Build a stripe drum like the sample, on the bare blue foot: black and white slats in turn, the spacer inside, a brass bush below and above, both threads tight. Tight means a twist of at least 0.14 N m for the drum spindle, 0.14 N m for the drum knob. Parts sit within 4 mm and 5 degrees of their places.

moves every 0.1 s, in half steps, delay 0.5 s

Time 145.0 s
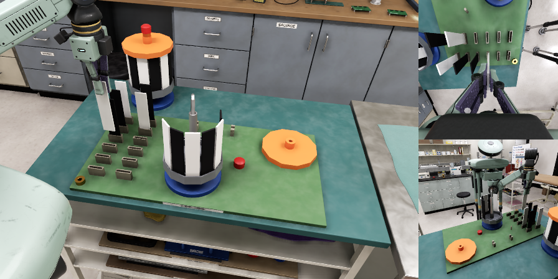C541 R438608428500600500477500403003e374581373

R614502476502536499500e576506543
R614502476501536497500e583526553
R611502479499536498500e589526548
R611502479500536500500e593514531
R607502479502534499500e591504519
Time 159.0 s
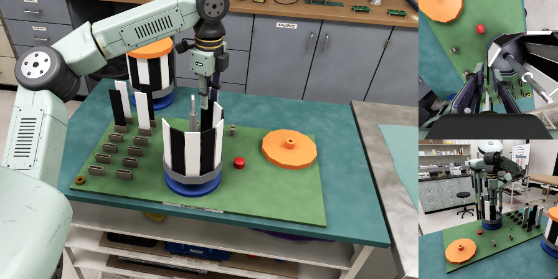C541 R502610423500600500450500414018e423581393

R440538548498600501500
R440540548498602501500
R441536546498600501500e466518502
R439532545500600500500e465512500
R437528541500602500500e462502493
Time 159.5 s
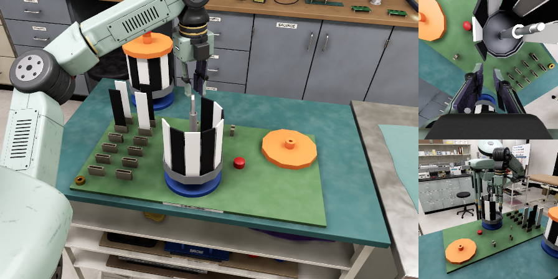C541 R491611432501600499408500461021e416589397

R439520531500600500500e461502491
R437510526502600499500
R438500519503598497500e456502489
R438494514501596497500e454492481
R445490509502584499500
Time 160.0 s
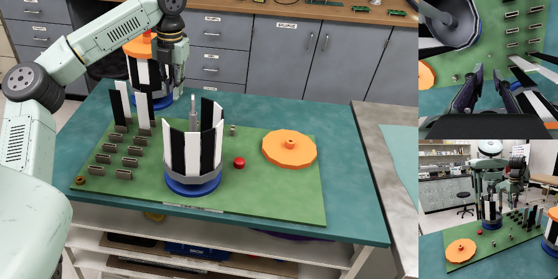C541 R475620444499600497413501549021e407595398

R456492504501568497500
R469496503499550498500
R481498502500530500500
R495498502500512500500
R498500501500504500500
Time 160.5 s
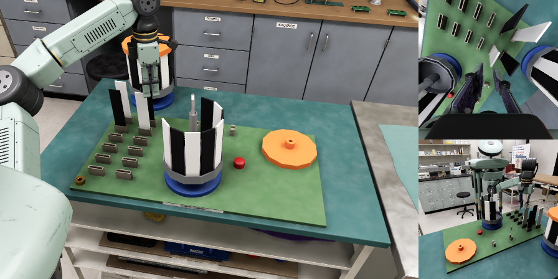C541 R459622450499600499483500599021e395595395

R498500501
hold
R500500500
R500506500
R500514500e496494495
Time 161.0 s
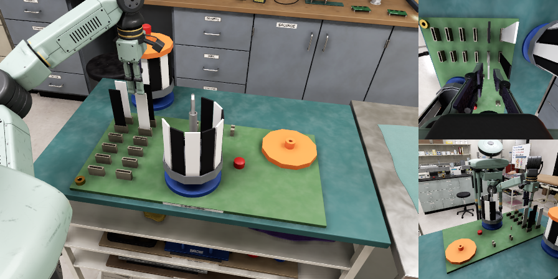C541 R453621450500600500515500599021e392596394

R500526500e490490491
R502536499e489498496
R502538499
R500536500
R498524501
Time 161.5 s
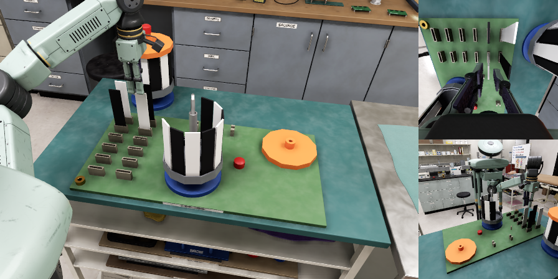C541 R453622450500600500515500599021e392596394

R500516500
hold
hold
R500500500500500500479
hold
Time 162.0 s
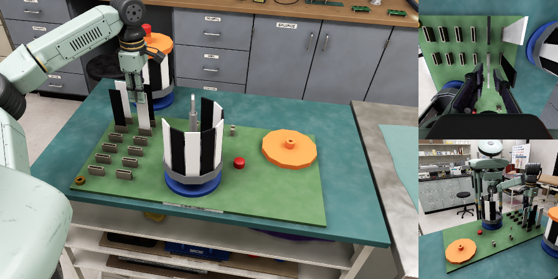C541 R453630450500600500515500599021e389598393

hold
hold
hold
hold
hold
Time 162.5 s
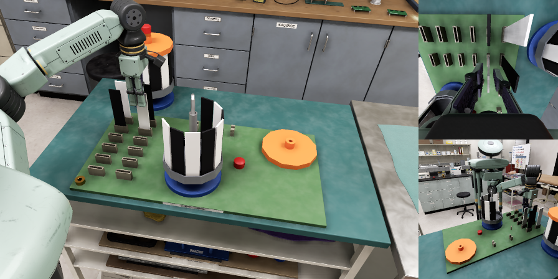C541 R453632450500600500515500599020e389599393

hold
hold
hold
R500486500
R500472500
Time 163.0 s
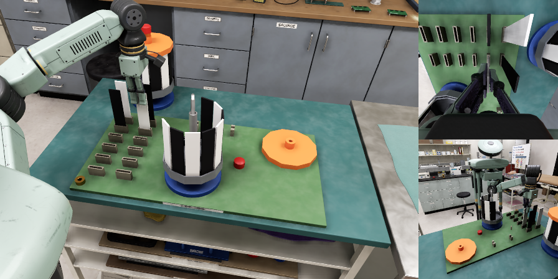C541 R453632450500600500515500599003e389599393

R500448500
R502428499501498502500
R508422494501494502500
R520428487500488500500
R540446476500482500500
R561464464500480500500
R580484454500482500500
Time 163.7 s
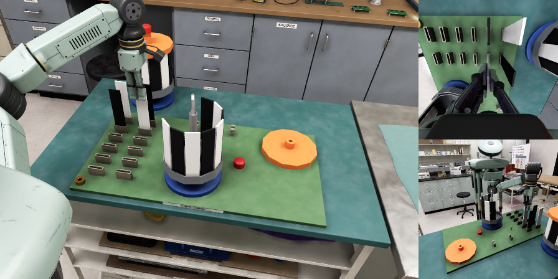C541 R453624450500600500515500599003e392594393

R593496448500486500500
R600500445500492500500
R598502446
R586502451
R566500462499500498500
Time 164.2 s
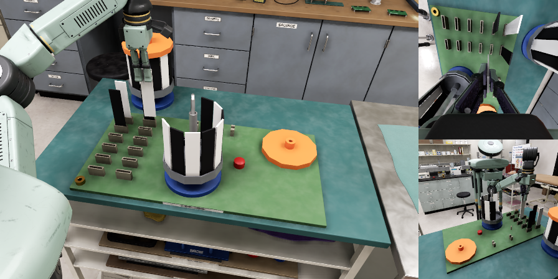C541 R463609444500600500502500600003e401586392

R546500475
R528500485
R513500494
hold
R500500500
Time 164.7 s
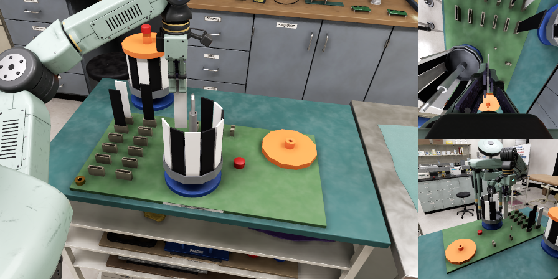C541 R487609431499600500497500600003e414583393

hold
R499500498
R499500494
R500502489
R500502485498500501500
